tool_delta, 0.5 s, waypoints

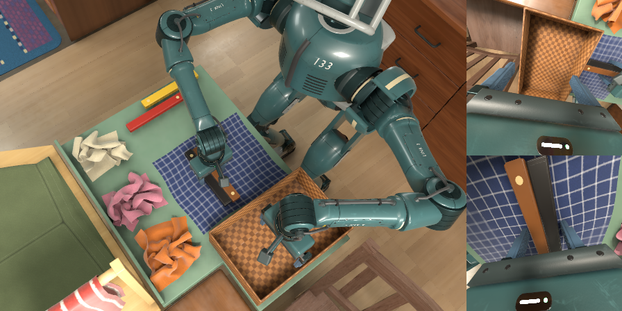R -11 1196 493, 0 100 0, -80 0 -60, 62. L 153 1008 252, 0 100 0, -61 0 80, 110. Base. Camera 1212, 4 91 42, 100 -4 0

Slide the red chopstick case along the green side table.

R495500464500500500500 L500500500 B500500500
